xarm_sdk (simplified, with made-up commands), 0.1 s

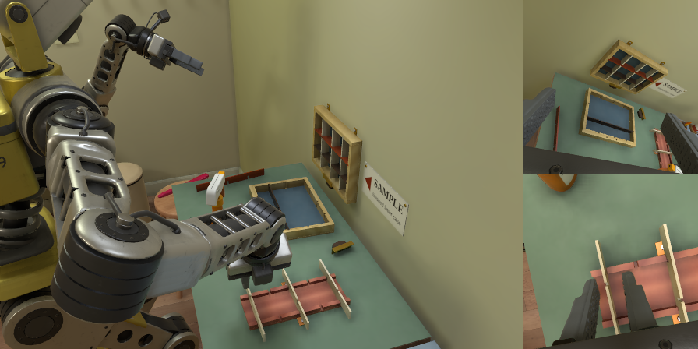R 264 -347 70, 13 34 -93, 94 -34 1, 25. L 431 128 333, 66 -59 -46, -43 -80 42, 110. Base. Camera -51 -844 666, 48 70 -52, 81 -58 -3
right.set_servo_cartesian([264.3, -347.2, 69.7, 179.6, -21.1, 70.0])
right.set_gripper_position(196)
left.set_servo_cartesian([431.5, 127.9, 333.4, 137.6, -52.0, 7.3])
left.set_gripper_position(850)
base.move(0.0, 0.0, 0.0)

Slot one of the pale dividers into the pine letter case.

right.set_servo_cartesian([250.3, -361.1, 67.1, 179.7, -20.2, 70.4])
left.set_servo_cartesian([431.6, 128.0, 333.4, 137.7, -52.0, 7.3])
